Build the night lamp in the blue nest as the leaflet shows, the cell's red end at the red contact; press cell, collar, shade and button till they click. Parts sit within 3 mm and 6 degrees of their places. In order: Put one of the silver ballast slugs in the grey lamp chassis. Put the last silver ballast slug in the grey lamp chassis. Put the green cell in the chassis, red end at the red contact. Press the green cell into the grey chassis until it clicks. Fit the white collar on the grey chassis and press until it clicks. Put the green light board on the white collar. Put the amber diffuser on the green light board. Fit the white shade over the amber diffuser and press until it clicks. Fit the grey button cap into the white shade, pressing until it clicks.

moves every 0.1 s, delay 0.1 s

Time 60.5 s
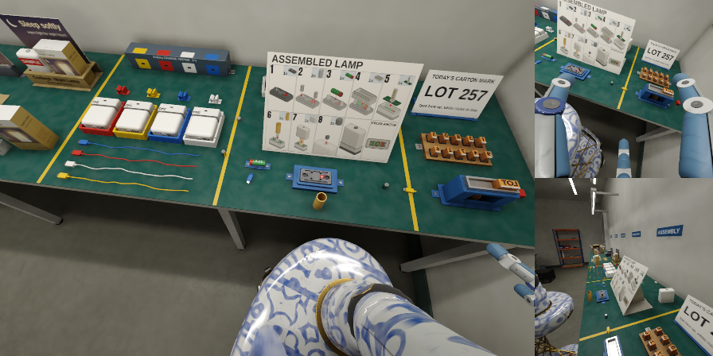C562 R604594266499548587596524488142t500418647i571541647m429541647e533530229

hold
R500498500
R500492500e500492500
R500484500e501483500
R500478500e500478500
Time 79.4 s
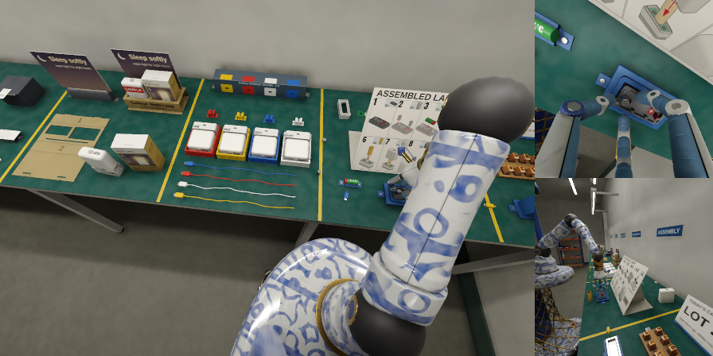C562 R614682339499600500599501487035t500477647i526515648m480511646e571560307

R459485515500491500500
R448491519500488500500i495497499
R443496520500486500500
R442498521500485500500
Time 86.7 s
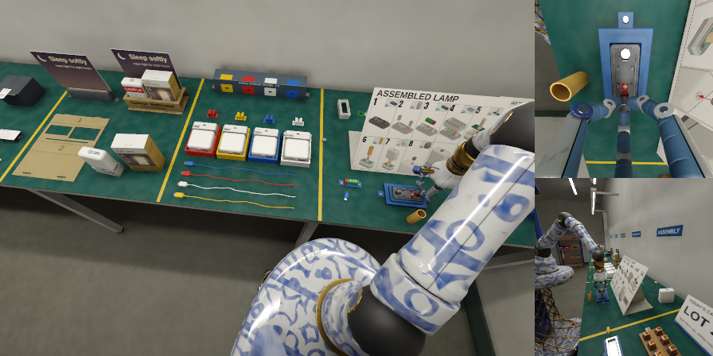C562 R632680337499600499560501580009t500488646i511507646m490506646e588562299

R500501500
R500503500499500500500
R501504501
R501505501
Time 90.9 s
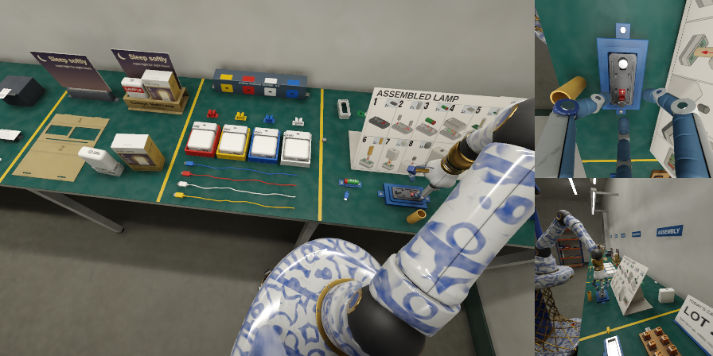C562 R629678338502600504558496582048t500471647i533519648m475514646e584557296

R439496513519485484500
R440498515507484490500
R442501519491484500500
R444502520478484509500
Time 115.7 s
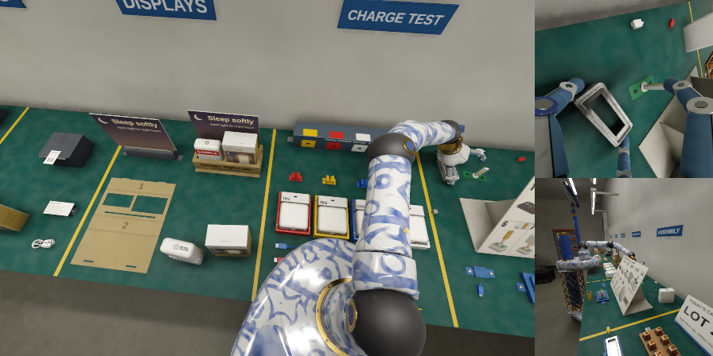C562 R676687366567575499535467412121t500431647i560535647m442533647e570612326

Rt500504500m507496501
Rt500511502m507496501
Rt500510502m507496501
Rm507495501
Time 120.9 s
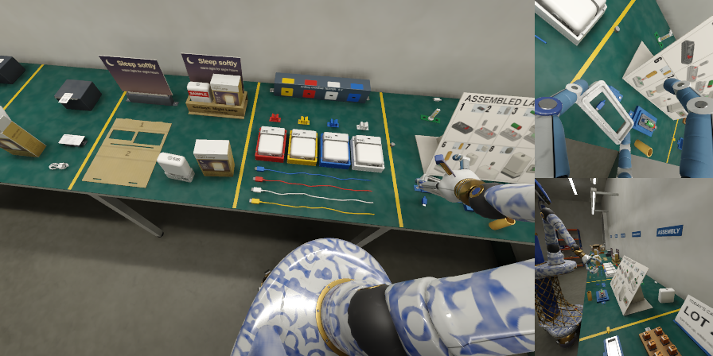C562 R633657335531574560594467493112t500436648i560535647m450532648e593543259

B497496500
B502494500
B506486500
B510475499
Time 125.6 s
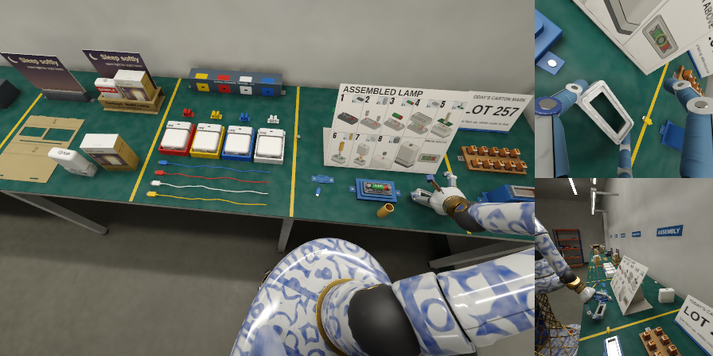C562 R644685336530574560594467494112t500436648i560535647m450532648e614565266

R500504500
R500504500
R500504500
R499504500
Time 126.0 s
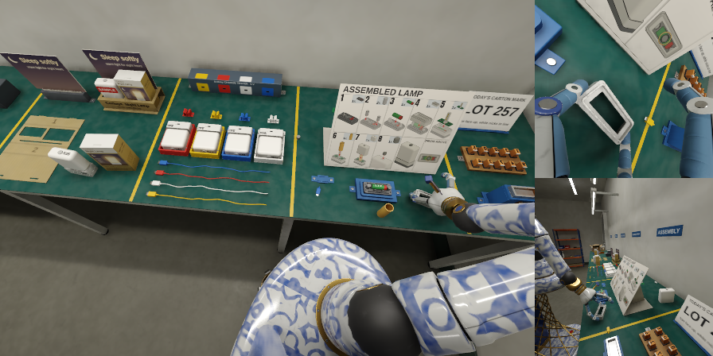C562 R644687336530574560594467494112t500436648i560535647m450532648e614566267

R499504500
R500504500
R500500500
hold
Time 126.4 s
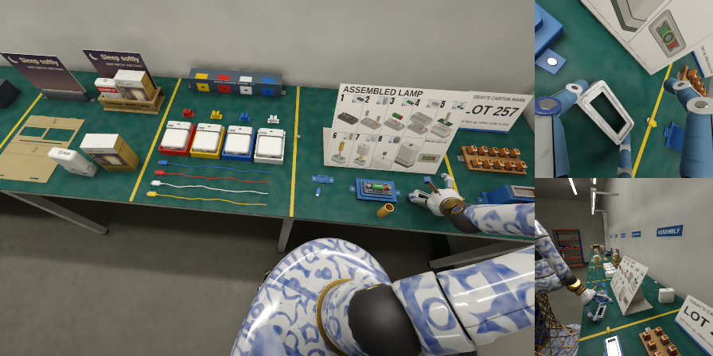C562 R644688336530574560594467494112t500436648i560535647m450532648e615568267

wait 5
Rt500502500m502497500
Rt500499500m499500500
Ri501501500
Rt500498500i502501500m499501500
Rt500497500i503502500m498501500
Rt500496500i504502500m497502500
R500500499t500495500i502501500m497501500
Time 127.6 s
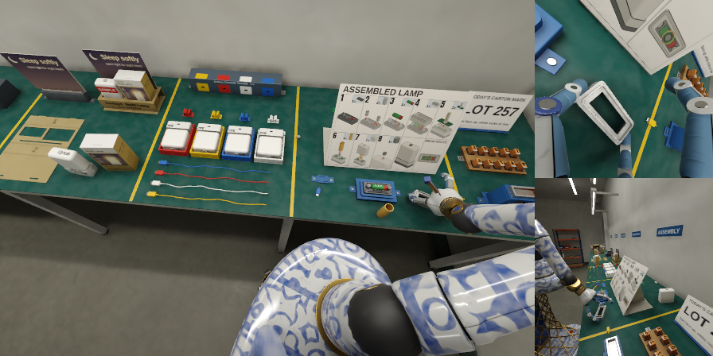C562 R644688336530574560594467494117t500435648i562536647m448533648e615567267

Rt500495500i499499500
Ri497498500
Rt500496499
Rt500495499
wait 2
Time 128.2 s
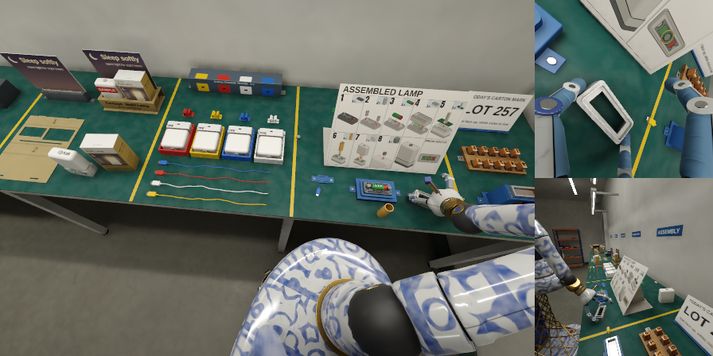C562 R644688336530574560594467494119t500432648i561535647m446534648e615567267

R498492497t500497499i499500500m501499500
R496484494
R495477491m498500500
R496477491499499500500t500501500m495501499
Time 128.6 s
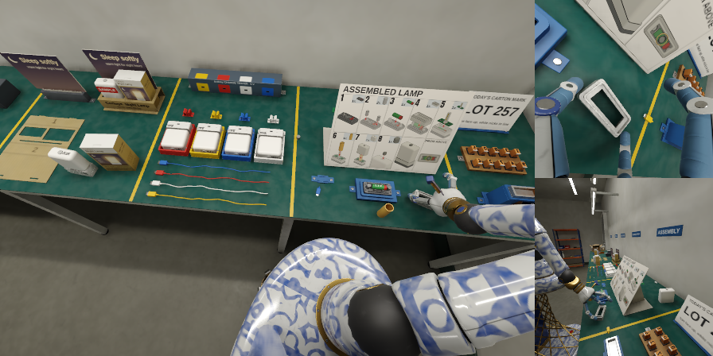C562 R643683334530574560594467494120t500429647i560535647m446534648e613564265

R499485495494494498500
R501494500488489497500m496501499
R503499504481482496500t500501499m497501499
R503501505476476495500
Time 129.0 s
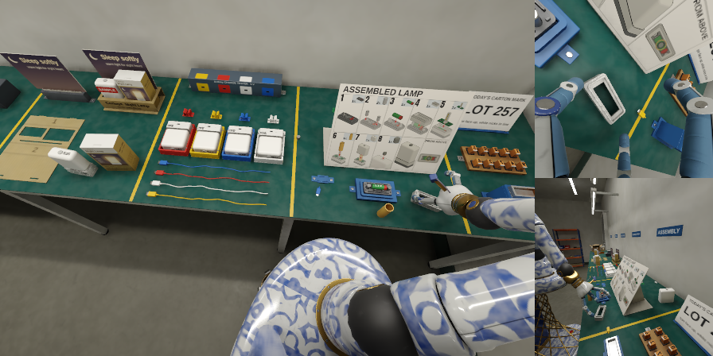C562 R642678332526580554593464509123t500430647i560535647m442535647e608557263

R503500505473472496500i501500500
R502499505473470498500
R502498504475469500500
R502499504477469502500
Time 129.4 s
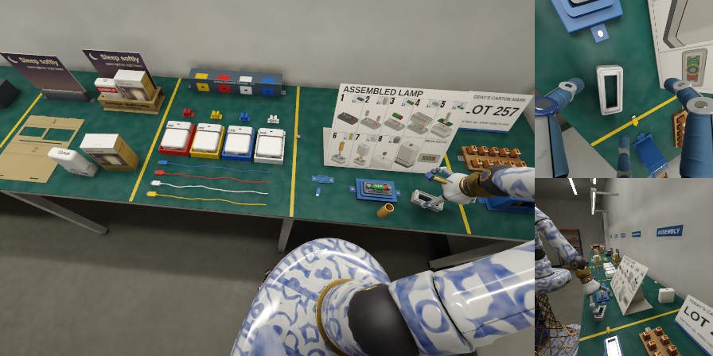C562 R643678334513595528577472558124t500431646i561535647m440535647e608558268

R501500503480472504500
R500501503484477505500
R500503502489484504500
R500506501493491503500
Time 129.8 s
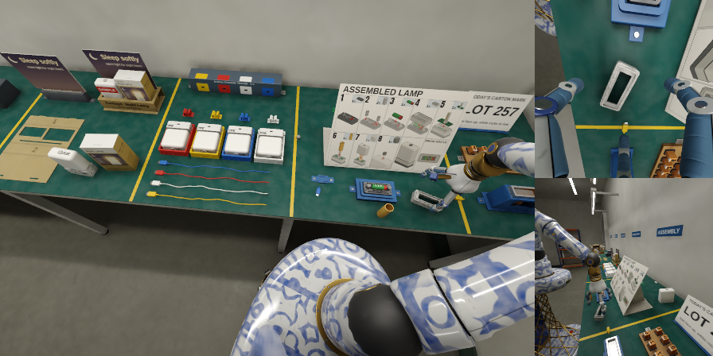C562 R643678334501600504549496587124t500430646i561535647m440535647e613567272

R500504500497496501500
hold
hold
hold
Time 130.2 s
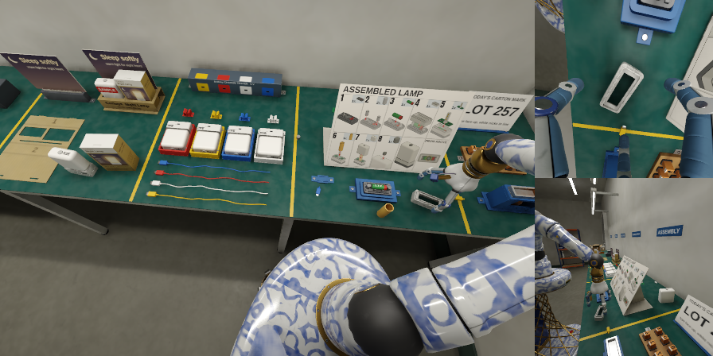C562 R643680334500600500544500590124t500430646i561535647m440535647e614571275

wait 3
Rt500506500i496497500m505497500
Rt500512500i491495500m509494500
Rt500512500i490494500m510494500
Ri490494500m510494500
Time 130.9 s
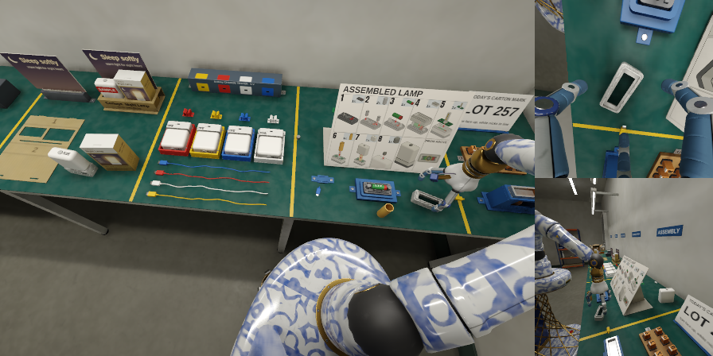C562 R643680334500600500544500590110t500438646i555532647m446532647e614571275

Rt500504500i490494500m510494500
Rt500503500i490494500m510494500
Rt500505500i496498500m504497500
Rt500507500i496498500m504498500
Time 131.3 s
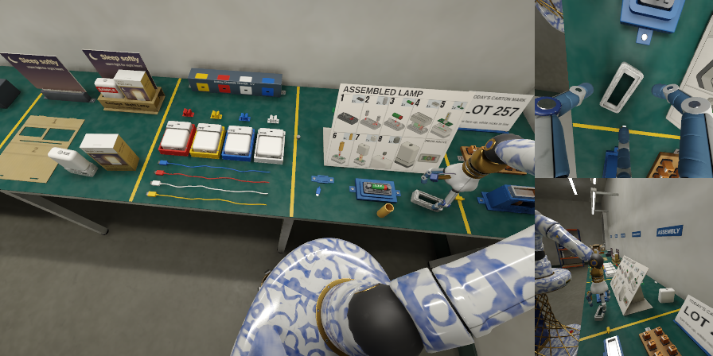C562 R643680334500600500544500590088t500445646i544525647m457525647e614571275

Rt500503501i499500500m501500500
Rt500500501i493496499m507496499
Rt500502500i498499500m501499500
R500500500i498499500m502499500
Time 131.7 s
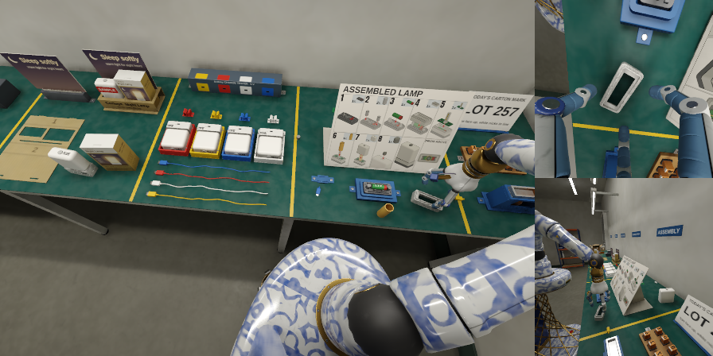C562 R643680334500600500544500590080t500448647i540523646m461523646e614571275

Rt500508499i494496499m506496499
Rt500503500i501500500m499501500
R500503500
R500509500
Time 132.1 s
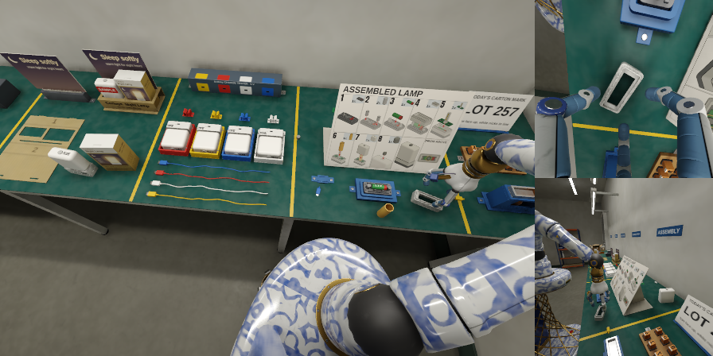C562 R643680335500600500544500590072t500454646i537522646m463521646e614571275

R500517501
R500523501
R500523500
R500518499
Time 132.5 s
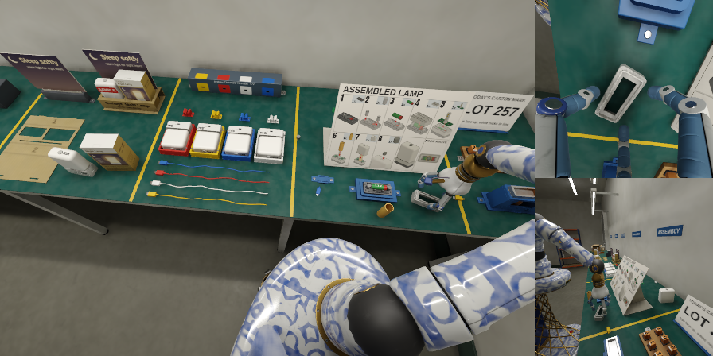C562 R643688335500600500544500590077t500453647i540523647m460523646e615575277

R500511499
hold
R499501500
hold
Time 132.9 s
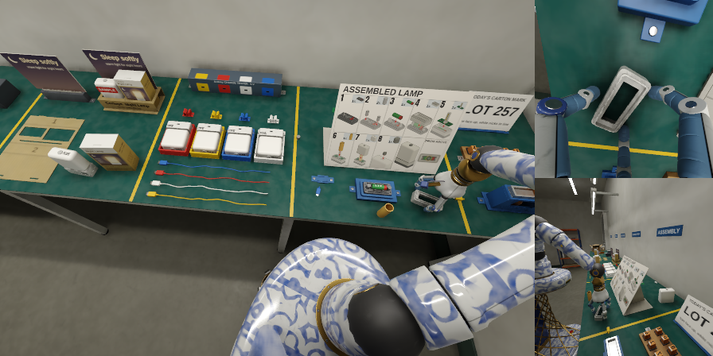C562 R643692335500600500544500590077t500453647i540523647m460523646e616578278

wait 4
Rt500506500i495497500m505497500
Rt500511500i490495500m509494500
Rt500512500i490494500m510494500
Rt500502500i497498500m503498500
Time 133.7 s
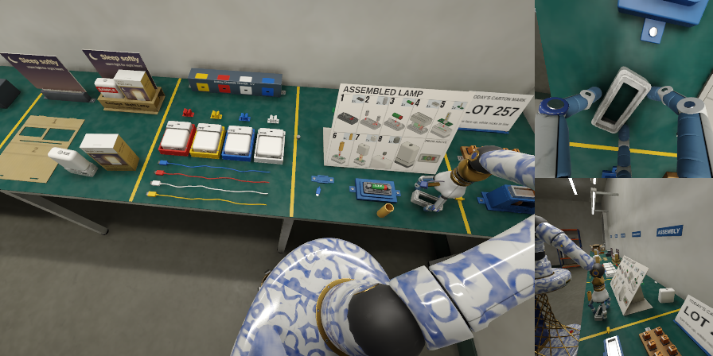C562 R643692335500600500544500590068t500458647i537521647m464521646e616577278

Rt500505498i494496498m507496498
Rt500510497i489493496m511493496
Rt500512497i487492496m512492496
Rt500513497i488491496m510492497
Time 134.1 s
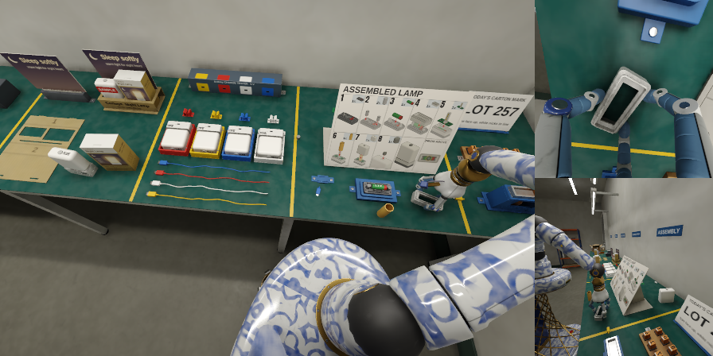C562 R643692335500600500544500590056t500462646i531519646m470518646e616577278

Ri490492497m509492497
Ri494492498m506493498
hold
Ri498492499m503492499
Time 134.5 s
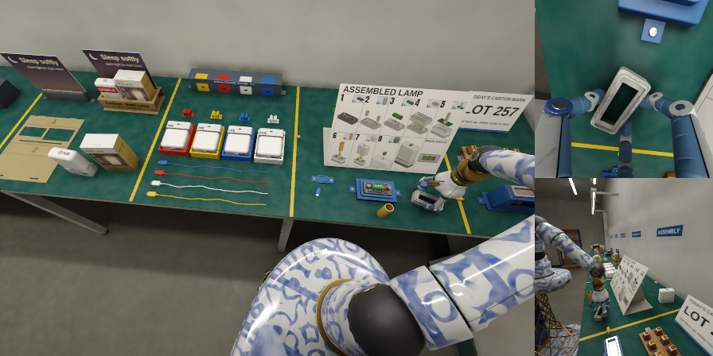C562 R643692335500600500544500590047t500462646i522517644m478517644e616577278

hold
R500494500
R500485500i495493498m505493498
R495477502500499500500
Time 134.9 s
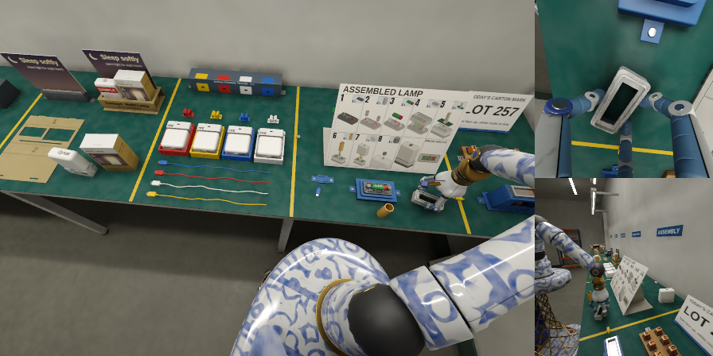C562 R643690335500600500544500590047t500462646i523517645m478517645e616577278

R486472504500497500500
R473474508499494501500e489481498
R458478511499491502500e487481502
R448483514499488502500e484482507
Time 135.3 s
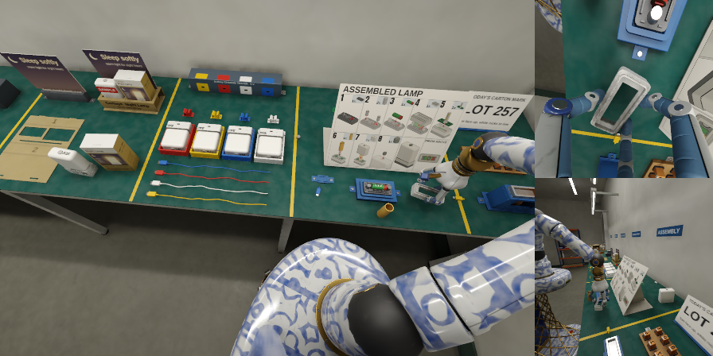C562 R635680337499600500538500592046t500462646i522518645m478518645e612569277

R445486515499486501500e482484511
R446489515499487501500e483488512
R448491514499488502500
R455497512499489502500
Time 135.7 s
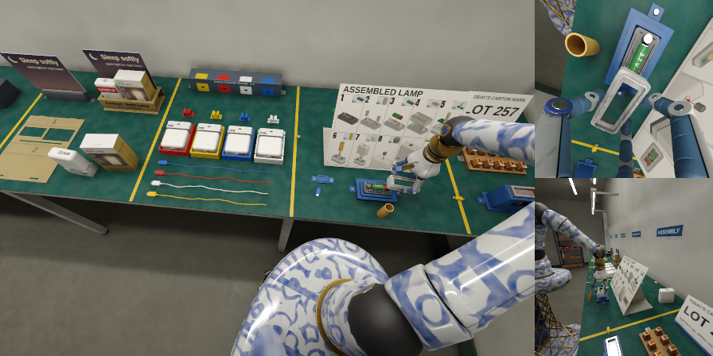C562 R611674343498600498520502598046t500462646i522518645m478518645e605562280

R465506509499492502500
R478512506500495502500
R489515503500498501500
R497511500
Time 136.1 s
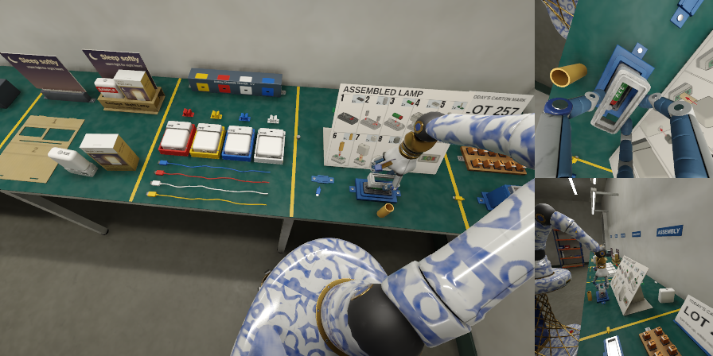C562 R598677347497600497510503599046t500462646i522518645m478518645e601562286

R499505500
hold
hold
hold
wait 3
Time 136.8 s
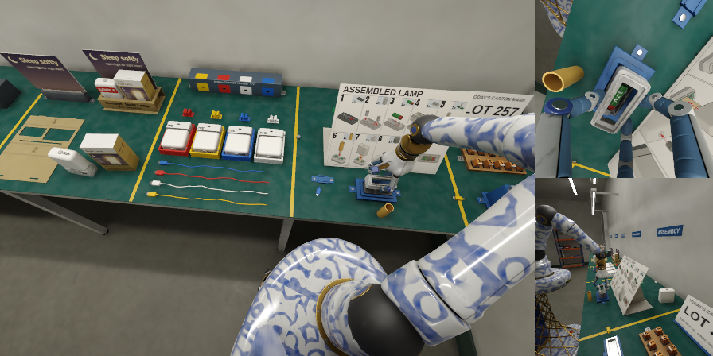C562 R598679347497600497510503599046t500462646i522518645m478518645e601563287

R501500499
R503501498
R503503498
R503504499
R502504499
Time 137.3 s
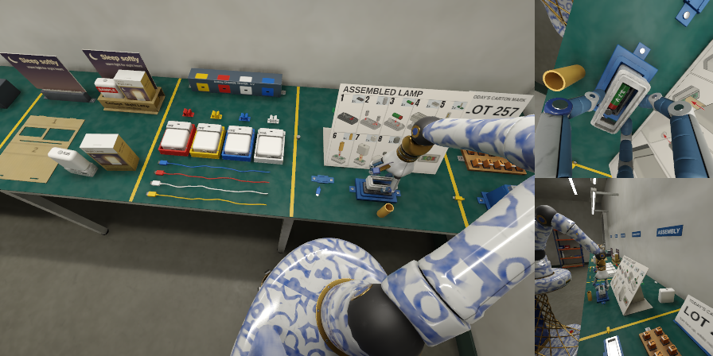C562 R599680346496600497510503599046t500462646i522518645m478518645e601563287

R501504499
R500504500
R499504500
R499505500
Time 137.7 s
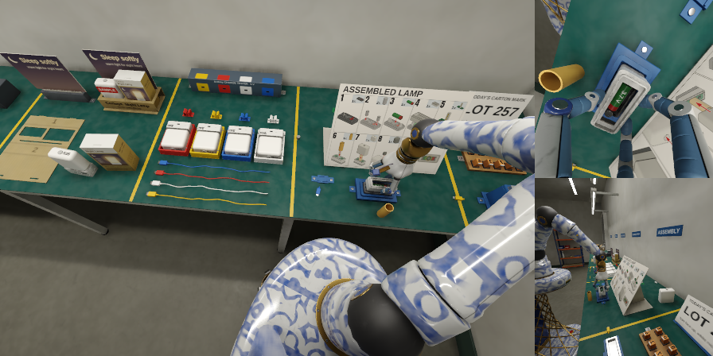C562 R599682346497600497510503599046t500462646i522518645m478518645e602565288

R500505500
R500505500
R500505500
R500505500
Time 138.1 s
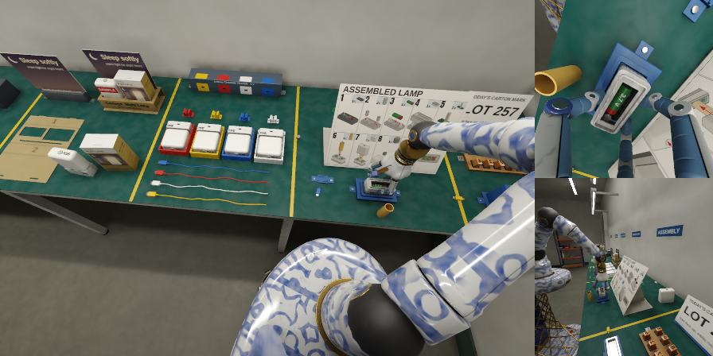C562 R599684346496600497510503599046t500462646i522518645m478518645e602566289

R500504500
R500503500
hold
hold
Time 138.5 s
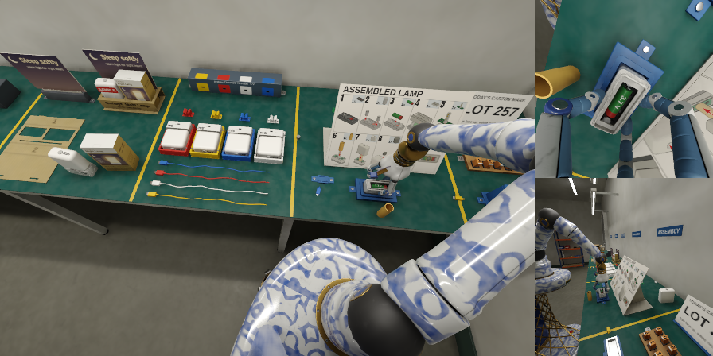C562 R599686346497600497510503599046t500462646i522517645m478517644e602567290

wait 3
R500502500t500519494i488488494m511488494
R500505500t500526491i481484489m519484489
R500506500i481484489
R500506500t500528490i482483489m518484489
R500506500i488484492m512484492
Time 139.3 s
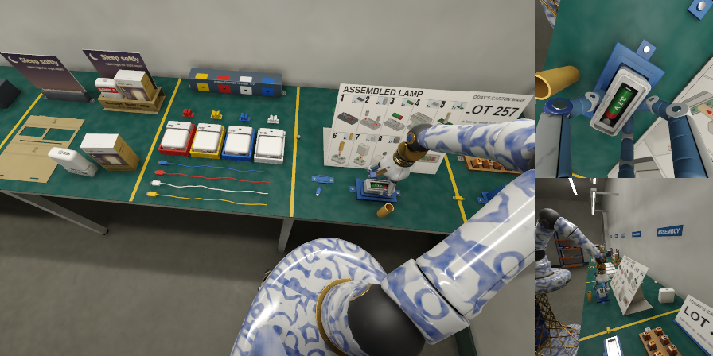C562 R599686346497600497510503599038t500463646i514517642m487517641e603567290

R500507500
R500508500
R500508500
R500508500
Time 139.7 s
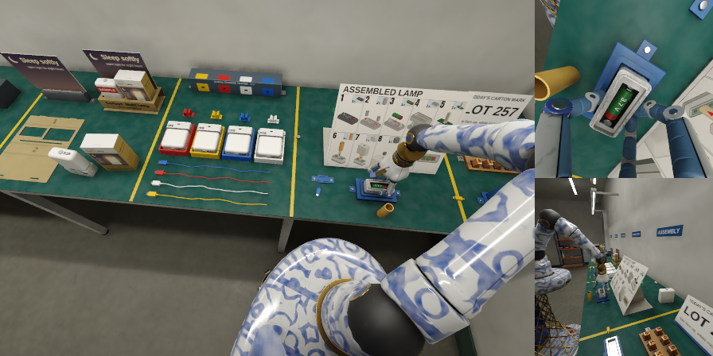C562 R599687346497600496510504599034t500464646i508517640m492517640e603568291

hold
R501509500
hold
hold
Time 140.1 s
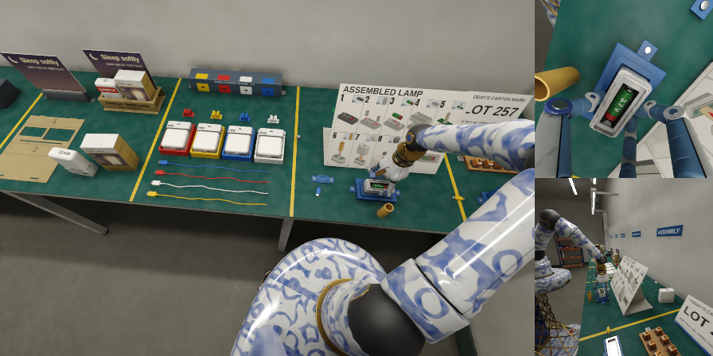C562 R600687346497600496510505599034t500464646i508517640m492517640e603568291

hold
hold
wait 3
R500503500t500514496i496494497m504494497
R500499500t500499500i499500500m501500500
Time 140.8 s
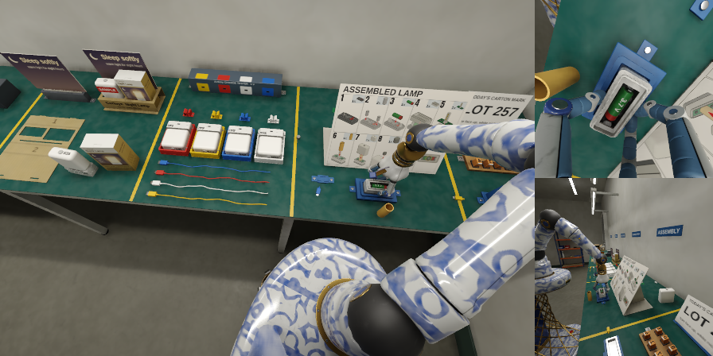C562 R599687346497600496510505599034t500464646i508518640m492518640e603568291

R500498501i501500500m499500500
R500499501501499499500t500499500i502500500m498500500
Rt500499500i502501500m498501500
Rt500499500i503501500m497501500
